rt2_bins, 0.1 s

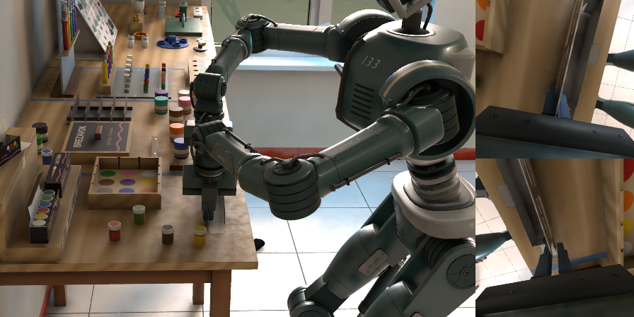R 426 -145 38, 0 1 -100, 100 -9 0, 12. L 434 27 16, -1 -28 -96, -100 4 0, 0. Base. Camera 536 1478 780, -10 -91 -40, -99 9 4

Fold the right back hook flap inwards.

0 125 130 127 127 127 85 227 128 128 128 128 128 128 255 128 128 128
